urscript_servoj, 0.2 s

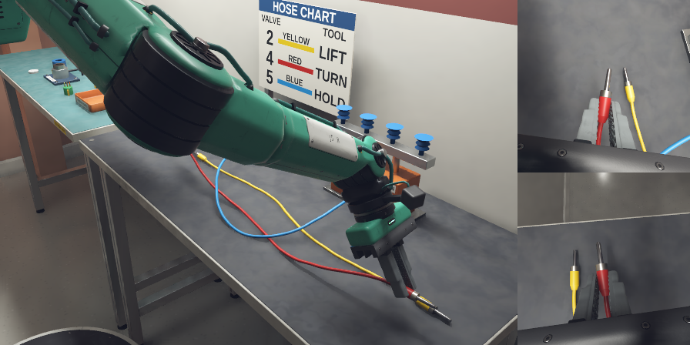R joints 13 67 -42 82 33 -67 -72, 458 -698 67, 6 -53 -84, -99 -11 0, 13. L joints 54 0 -98 83 -136 108 159, 452 -32 94, 16 48 -86, 94 -33 -1, 14. Torso joints 880. Base. Camera -83 -1027 581, 54 70 -47, 79 -61 0
servoj([0.2319, 1.1736, -0.7400, 1.4300, 0.5831, -1.1673, -1.2553]) # right
rq_move(224) # right
servoj([0.9425, 0.0032, -1.7073, 1.4559, -2.3746, 1.8925, 2.7733]) # left
rq_move(224) # left
set_torso([0.880])
set_base([0.000, 0.000, 0.0000])

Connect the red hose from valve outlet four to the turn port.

servoj([0.2245, 1.2243, -0.7444, 1.4994, 0.5913, -1.1330, -1.3177]) # right
rq_move(254) # right
servoj([0.9424, 0.0021, -1.7071, 1.4534, -2.3744, 1.8911, 2.7718]) # left
rq_move(255) # left
set_base([0.000, 0.000, 0.0004])
